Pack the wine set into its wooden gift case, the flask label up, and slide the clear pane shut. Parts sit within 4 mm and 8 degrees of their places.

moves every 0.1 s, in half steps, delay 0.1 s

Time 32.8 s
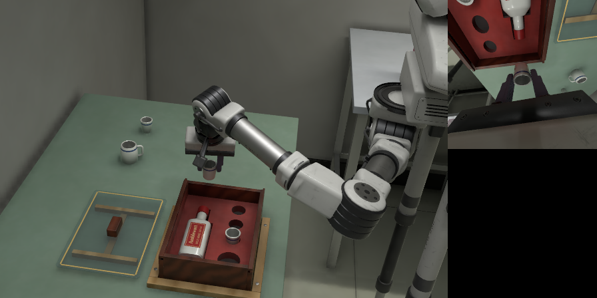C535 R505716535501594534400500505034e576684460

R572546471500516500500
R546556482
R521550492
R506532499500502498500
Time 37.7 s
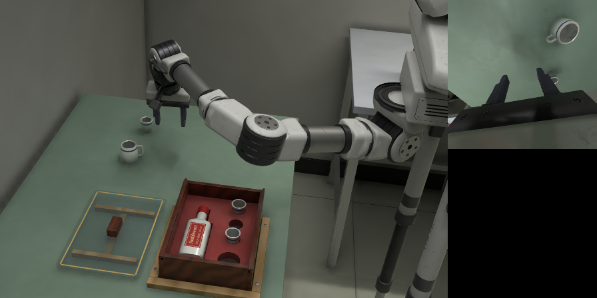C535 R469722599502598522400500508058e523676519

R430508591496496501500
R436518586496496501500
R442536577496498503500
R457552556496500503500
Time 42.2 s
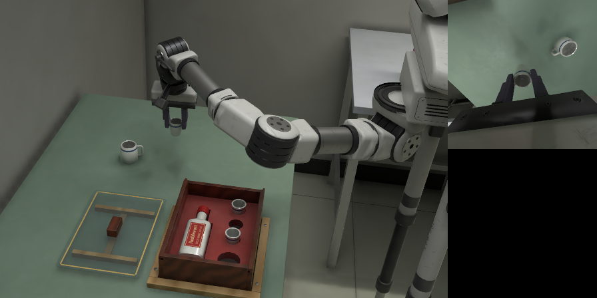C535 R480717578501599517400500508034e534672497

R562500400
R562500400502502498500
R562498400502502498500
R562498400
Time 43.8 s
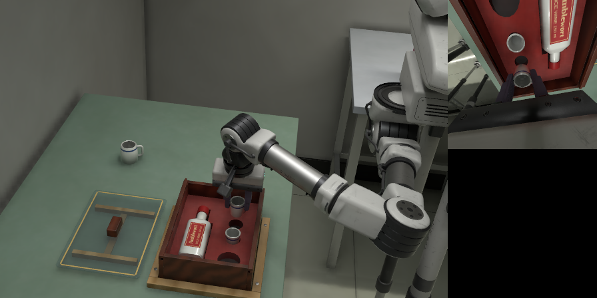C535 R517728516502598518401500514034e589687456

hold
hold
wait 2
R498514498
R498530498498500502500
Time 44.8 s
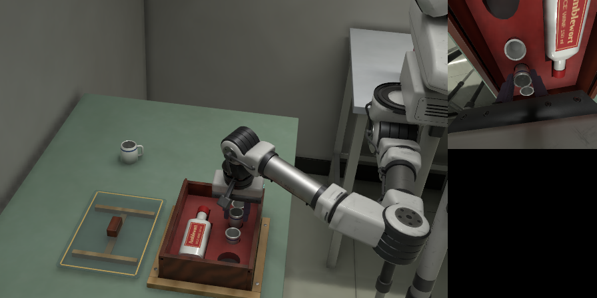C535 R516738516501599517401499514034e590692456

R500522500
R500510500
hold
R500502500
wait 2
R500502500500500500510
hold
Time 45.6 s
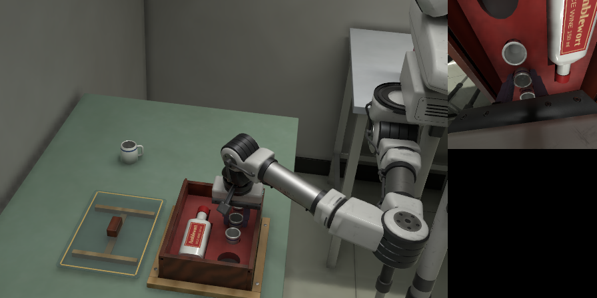C535 R516741516501599517401499514034e591693456

hold
hold
hold
hold
R500492500
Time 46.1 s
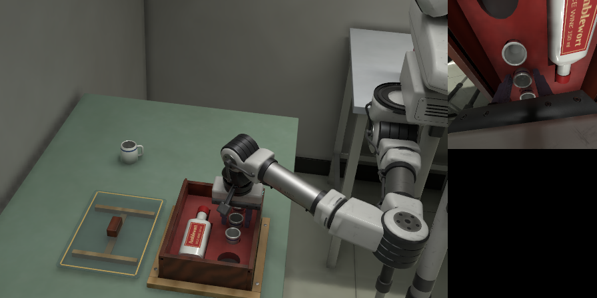C535 R516741516501599517401499514044e591693456

R500476500
R498448500
R498420500
R484412513500494500500
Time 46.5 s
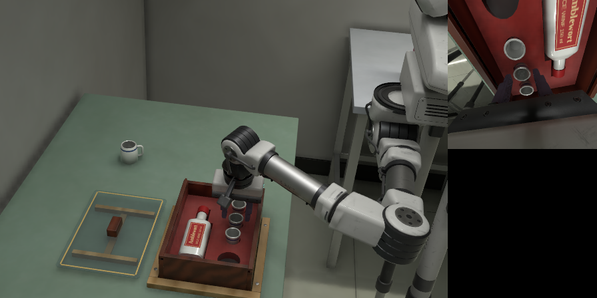C535 R516731516501599517401498514044e590688456

R461424535500482500500
R439452557500472500529
R425482570500466500500
R419500575500464500500
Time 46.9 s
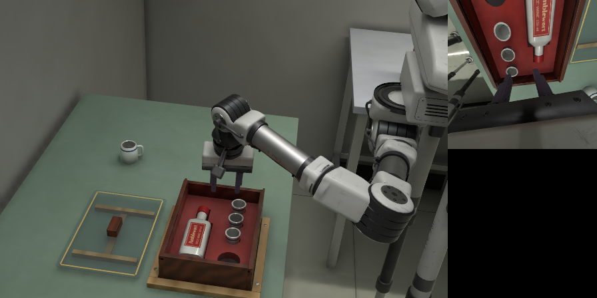C535 R505720526498599516400499497044e576679461

R418506577500462500500
R418506577500462500500
R418506577500462502500
R416506577500462502500
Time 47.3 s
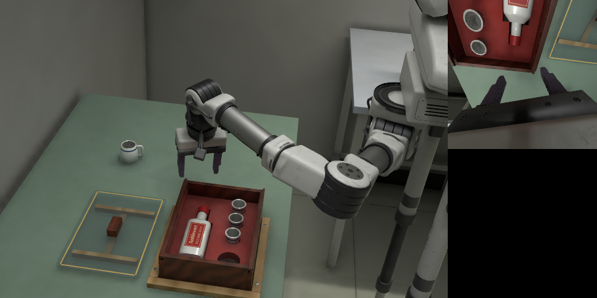C535 R489721542495599516405500470073e558675472

R418506577500462502500
R415506575500462502500
R417506575500462502500
R417508575500462500500
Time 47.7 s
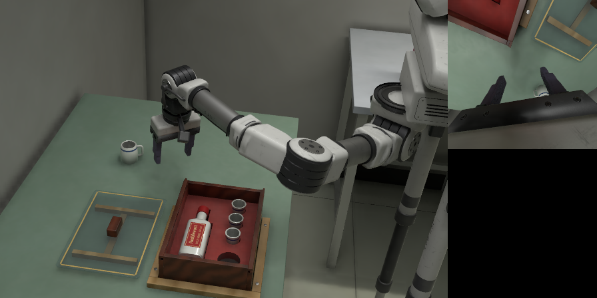C535 R472722558491599514416500446073e542672486

R417506575500464500500
R415506575500464502500
R417506575500462502500
R421514572500462502500
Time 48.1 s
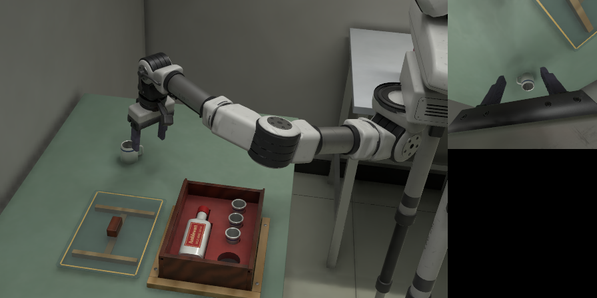C535 R455723574488599512433501426073e529672506

R426524567498466502500
R442536552498474502500
R465542530500484502500
R484538511
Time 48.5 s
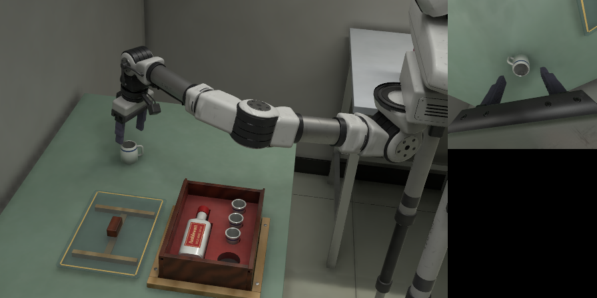C535 R444729585485599509448500414073e522675522

R494524503500498500500
R498510500
hold
R500502498
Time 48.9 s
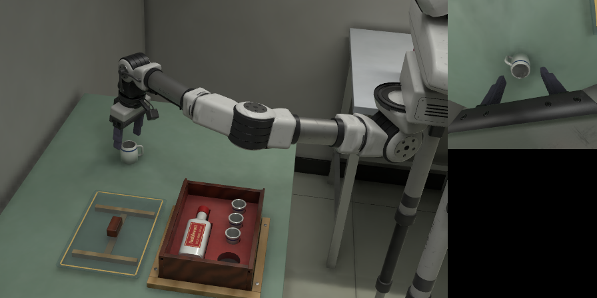C535 R443732586485599509449500414073e521677523

R500502500
hold
hold
hold
R500510500
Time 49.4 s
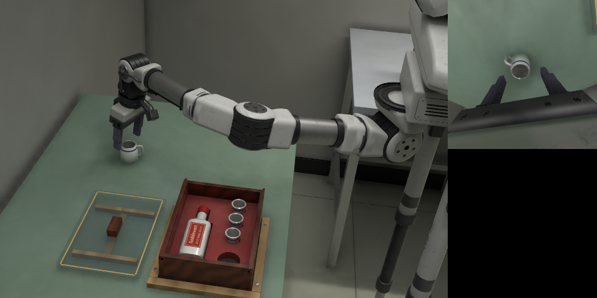C535 R443732586485599509449500414073e521677523

R500522502
R502536502
R502542502
R502538502
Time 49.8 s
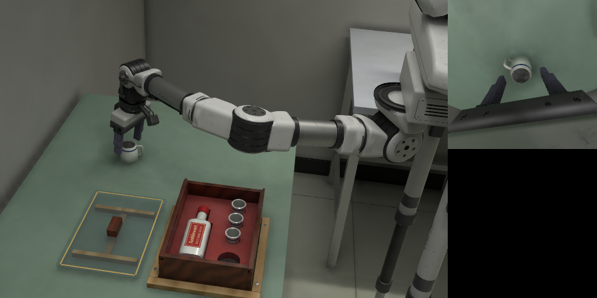C535 R443737586485599509449500414073e521679523

R502530502
R502516500
R500506500
hold
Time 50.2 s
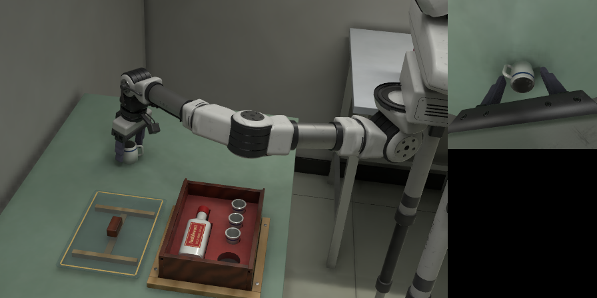C535 R443742586485599509449500414073e521682522

R500500500500500502464
hold
hold
hold
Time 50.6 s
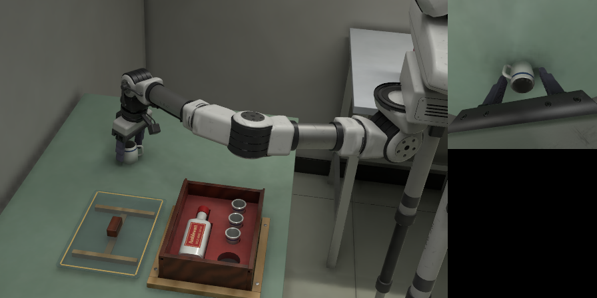C535 R443742586485598509449500414060e521682522

hold
hold
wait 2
R500482500
R500462500
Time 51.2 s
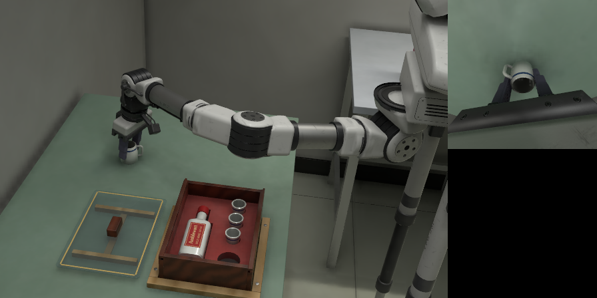C535 R443742586485598509449500414043e521681522

R501430496500502500500
R508408488500506498500
R521404470500516498500
R534418452500528500500
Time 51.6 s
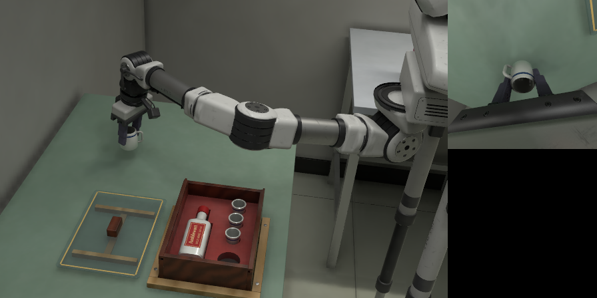C535 R445725584486598510445500417043e523673520

R542448438500536500500
R547472431502538498500
R549490431502538498500
R549496431500540500500
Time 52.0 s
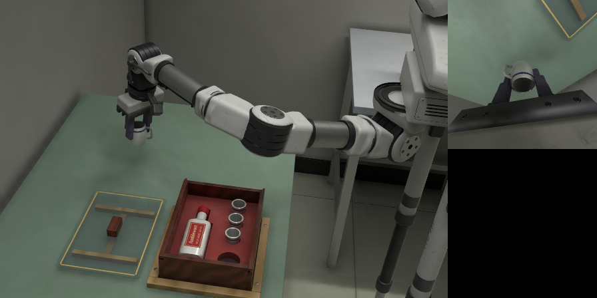C535 R454718570488598513425500434043e530670504

R549498431500540500500
R549500431500540498500
R549498431500540498500
R549498431500540498500
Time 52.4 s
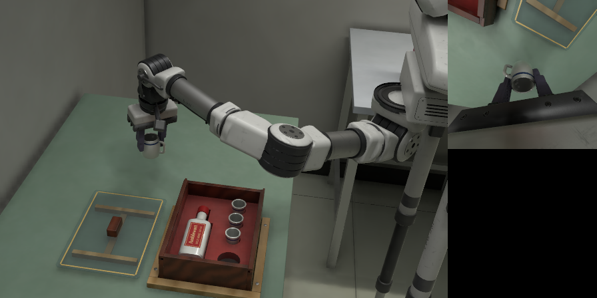C535 R464717556492598516409499458043e539672490

R549498431502538498500
R549500431502538498500
R549500431500540500500
R549498431500540500500
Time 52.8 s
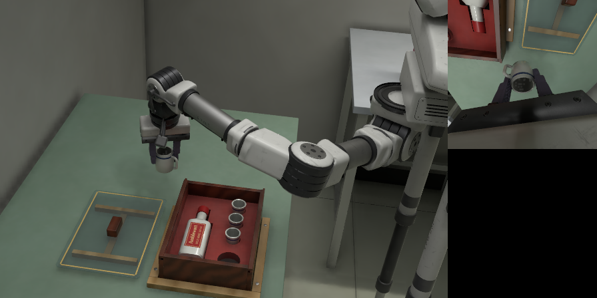C535 R473717543496598518402500481043e546674481

R549498431500540498500
R549498431500540498500
R549498431500538498500
R549498431500538500500
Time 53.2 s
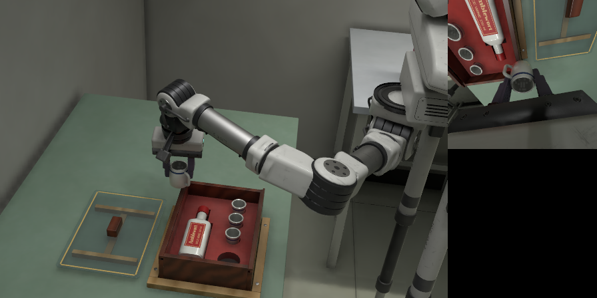C535 R484717527502598517401500513043e559677470

R549500431500540500500
R549500431500540498500e552496473
R549498431502540498500e555482476
R549496431500540498500e557482478
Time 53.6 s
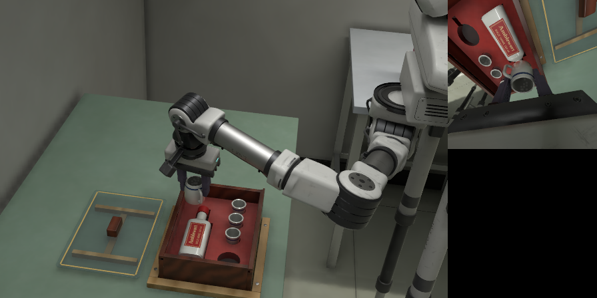C535 R494717512507598516408500540043e570677464

R549498431500540500500e556476482
R549500431500538500500e558476484
R549500431502538500500e561468488
R549506433500540498500e557480488
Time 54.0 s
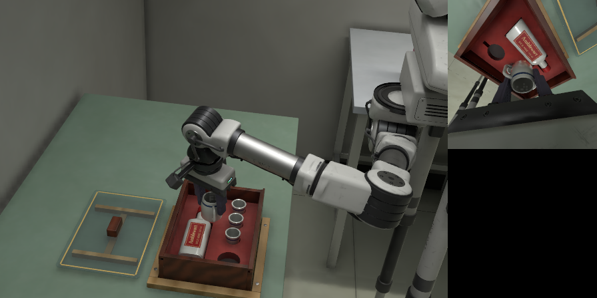C535 R503717500510598514421499561043e579674461

R544524438500536498500e549500488
R538544447500532500500
R524554463500520500500
R513550482500510500500
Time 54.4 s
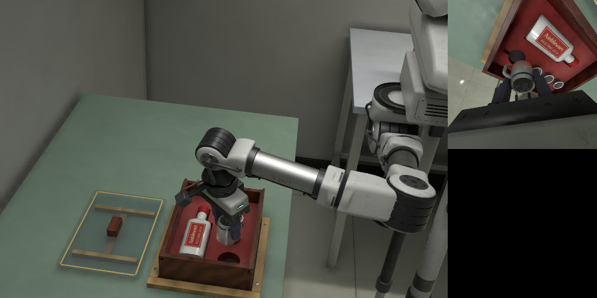C535 R512724487514598511438499579043e591675458

R503532495
R502514498
R500504500
hold
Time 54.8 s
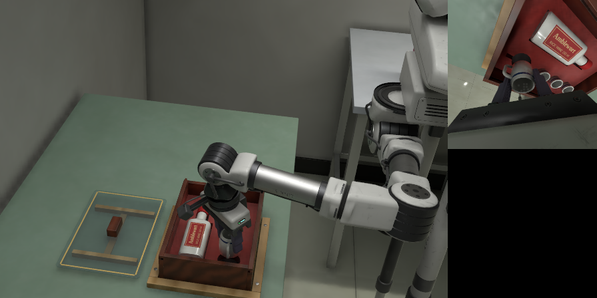C535 R512729486514598511439500580043e592678457

hold
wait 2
R498514500500500502500
R498530500499500504500
R498540500
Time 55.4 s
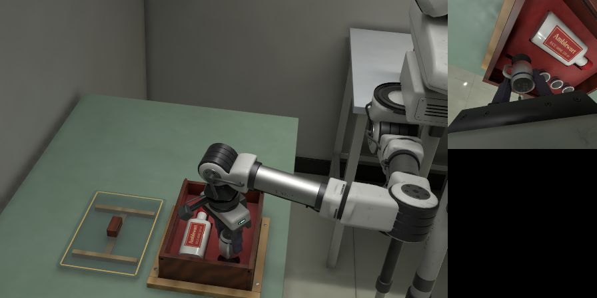C535 R512731486513599511439499580043e592679457

R498538500
R500536500500500502500
R500532500
R500522500
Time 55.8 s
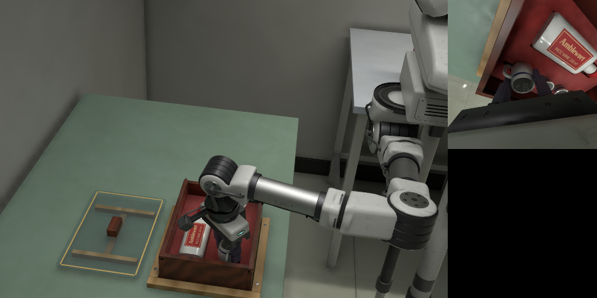C535 R512738486512599511439499580043e592682456

R498510500
hold
R500502500
hold
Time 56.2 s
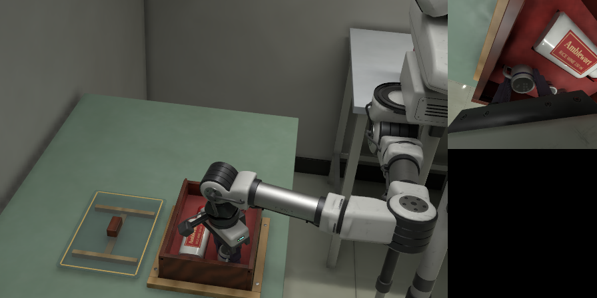C535 R512740486511599511439498580043e593684456

hold
R500502500500500500510
hold
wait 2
R500492500
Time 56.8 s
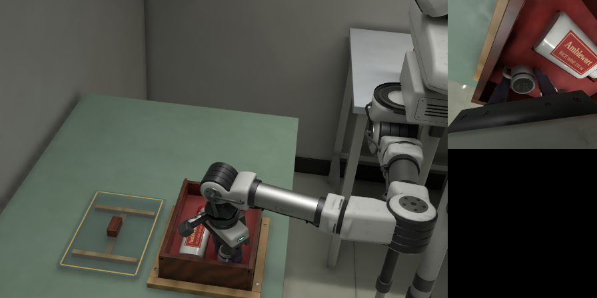C535 R512741486511599511439498580053e593684456

R500478500
R500452500
R500424500
R485412505500494500500
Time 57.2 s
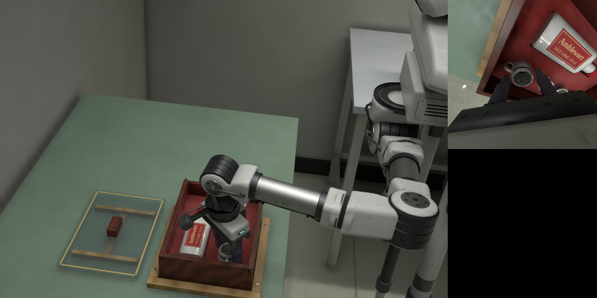C535 R512732486511599511439498580053e593679457

R458422513498486500500
R429448524496476503495
R408480532495470505500
R400500535495466505500
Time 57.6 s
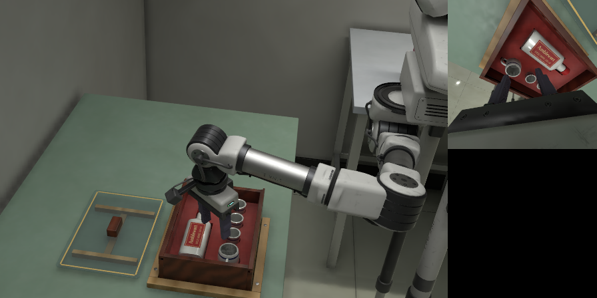C535 R499720491508599510428499570053e581673461

R397508536492466503500
R396508534492466503500
R396508534493466505500
R398508534493464505500
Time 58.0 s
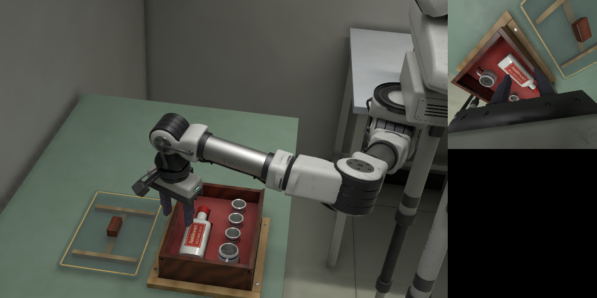C535 R478721498504600507414500550048e563672469

R396508534492464503500
R396510534492466503500
R398512534492466503500
R408524530492470503500
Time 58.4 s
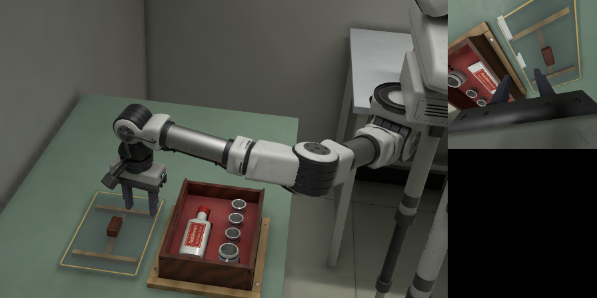C535 R457723505501600504404500528048e545673483

R421542526492474501500
R444556518494482501500
R469556509496490501500
R488542502498496502500
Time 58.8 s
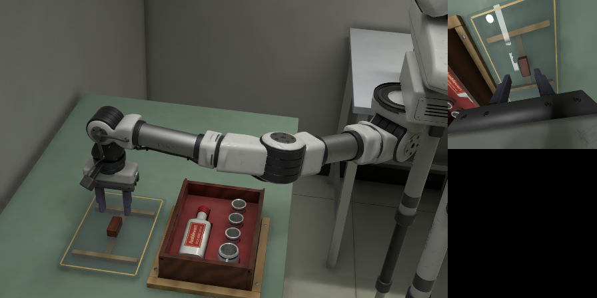C535 R445732510501600500401501514048e534678495

R498522498
R500510498
hold
hold
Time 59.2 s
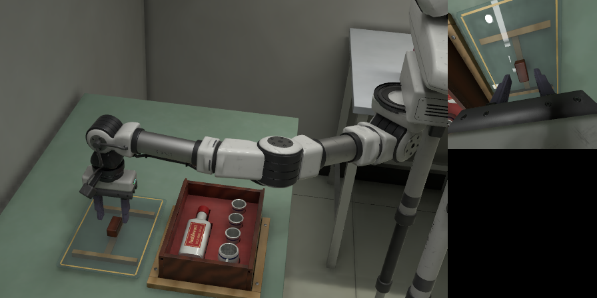C535 R445735510500600500401500514048e534679494

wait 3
R500516502
R500532502
R500542502500500502500
R500538502
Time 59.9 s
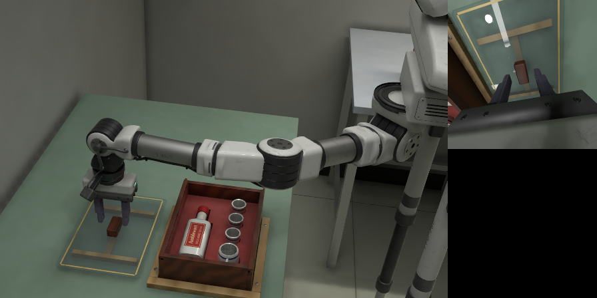C535 R445739510500600500401500514048e534682493

R500522502502500502500
R500508500
R500500500
R500500500500500500466
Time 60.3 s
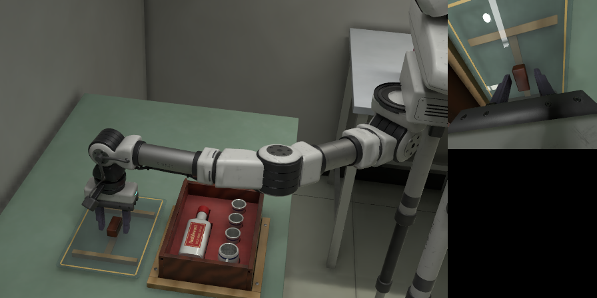C535 R445743510499600501401499514048e535683492

hold
hold
hold
hold
hold
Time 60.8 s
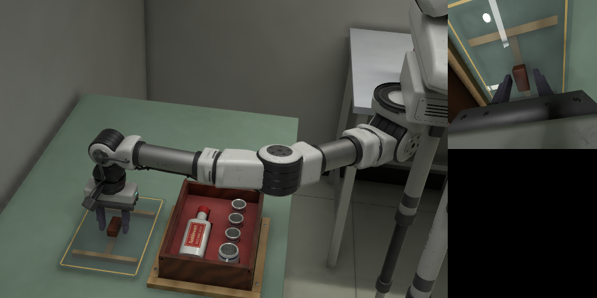C535 R445743510499600501401499514030e535683492

hold
hold
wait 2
R500482500
R502460502
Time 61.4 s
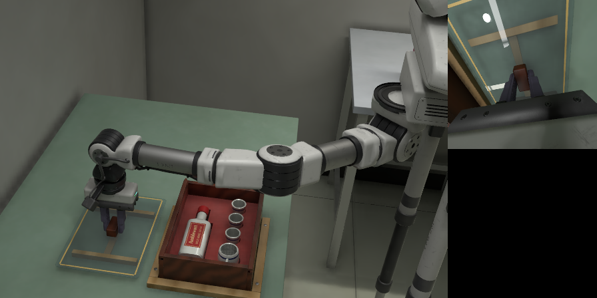C535 R445743510499600501401499514024e535683493

R508428509
R517406519
R537408538
R558428557
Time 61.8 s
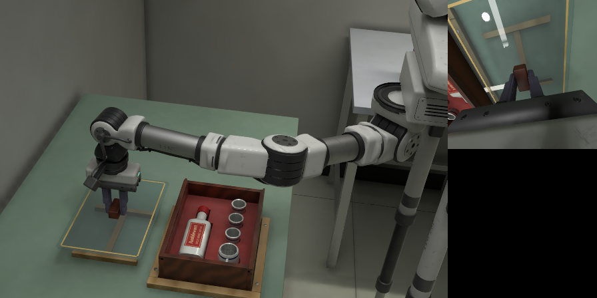C535 R449726514498600501401498514024e537674491

R573460571
R578480578
R581494582e529472479
R581496584500500500500
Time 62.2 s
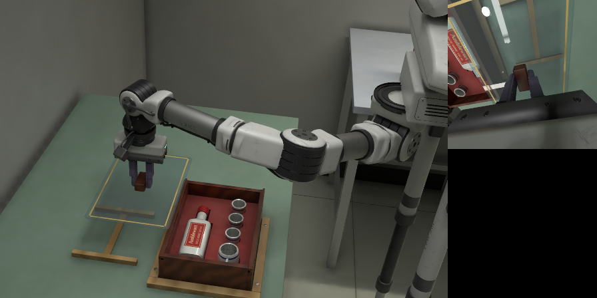C535 R464721529499600501401498514024e545668485

R583496585
R583496585
R581496584500500498500
R581496584
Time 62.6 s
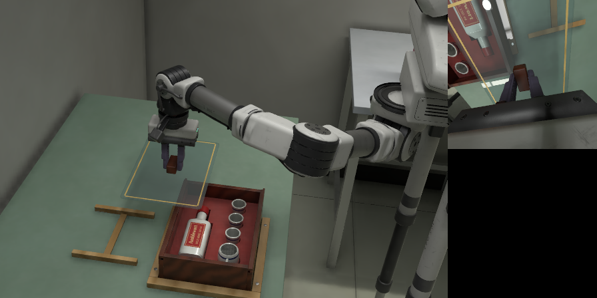C535 R482721546499600500401499514024e548663484

R582496586e490510504
R582496586e485518507
R581496584
R581498582
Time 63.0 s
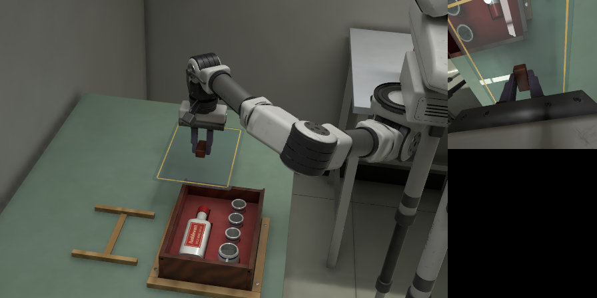C535 R499720563499600500401499514024e546663486

R576510578
R564524568
R545538547
R524542524
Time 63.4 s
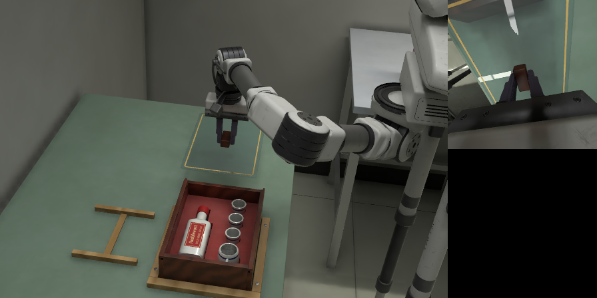C535 R511723576500600500401500514024e543662490

R510530509
R502514502
hold
hold
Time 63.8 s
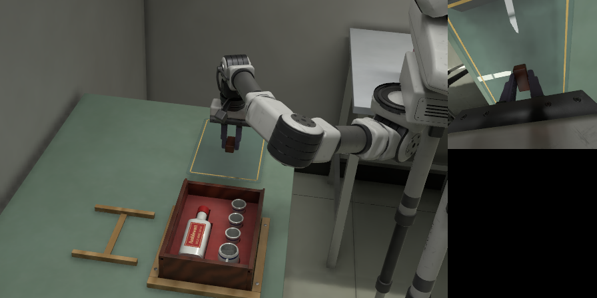C535 R513729577500600500401500514024e541664491

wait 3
R505502493
R508506486502500500500
R507506483
R505504481
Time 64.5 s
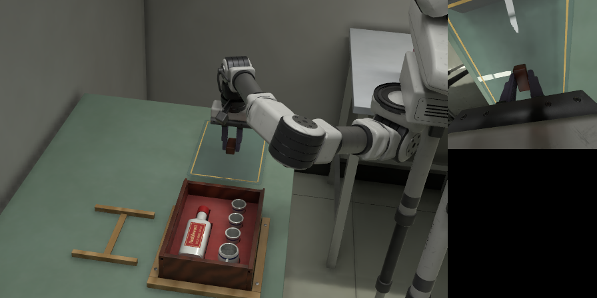C535 R514730576500600501401500514024e543665489

R501502480
R498502478
R497500472
R496500464
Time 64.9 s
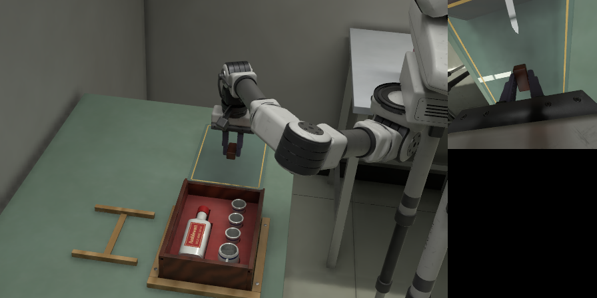C535 R514731571500600501401500514024e546665485

R494498450
R491498437
R489498423
R489498413
